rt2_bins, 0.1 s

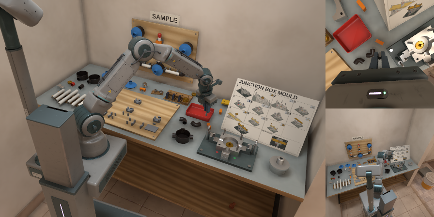R 495 -453 991, 19 -14 -97, -58 -81 0, 9. Base. Camera -752 -588 1868, 78 24 -58, 32 -95 4

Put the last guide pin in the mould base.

0 110 115 128 128 128 120 255 128 128 128
